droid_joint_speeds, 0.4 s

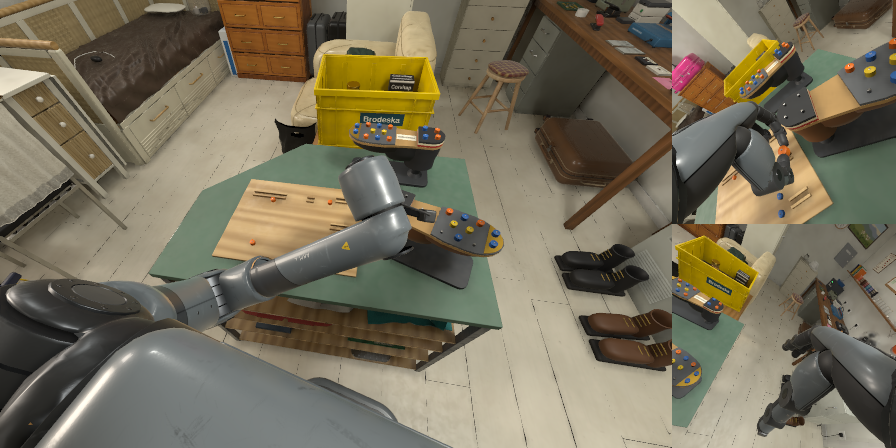R joints 61 91 -13 111 92 -99 38, 506 -335 1282, 0 0 -100, 100 0 0, 96, tips 17 -13 122, 29 106 123, 6 107 125, -18 107 121. L joints 21 21 -42 129 -1 -110 57, 476 77 925, 0 2 -100, -99 -15 0, 2, tips 17 -32 107, 25 -58 109, 6 -44 65, -13 -42 58. Torso joints 619. Base. Head 21 53. Camera 120 27 1366, 57 22 -79, 36 -93 0

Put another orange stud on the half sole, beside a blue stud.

[0.02, -0.01, -0.01, 0.00, -0.01, -0.01, 0.00, 0.00, 0.000, 0.000, 0.000, 0.000, 0.000, 0.000, 0.000, 0.000, 0.000, 0.000, 0.000, 0.000, 0.69, -0.36, -0.35, -0.68, 0.21, -0.02, 0.45, 1.00, 0.000, 0.000, 0.000, 0.000, 0.000, 0.000, 0.000, 0.000, 0.000, 0.000, 0.000, 0.000, -0.002, 0.000, 0.000, 0.000, 0.00, 0.00]
